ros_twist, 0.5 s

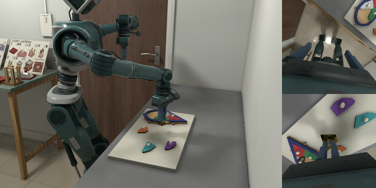R 466 -345 96, 0 0 -100, -66 -75 0, 13. L 283 57 301, 0 0 -100, 0 -100 0, 110. Base. Camera 319 -1470 607, 4 94 -33, 100 -4 2

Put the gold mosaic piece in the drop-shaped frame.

right_twist: {linear: {x: 0.012, y: 0.256, z: -0.010}, angular: {x: 0.01, y: 0.01, z: -0.80}}
right_gripper: {position: 0.000}
left_twist: {linear: {x: 0.000, y: 0.000, z: 0.000}, angular: {x: 0.00, y: 0.00, z: 0.00}}
left_gripper: {position: 0.110}
cmd_vel: {linear: {x: 0.000, y: 0.000}, angular: {z: 0.000}}
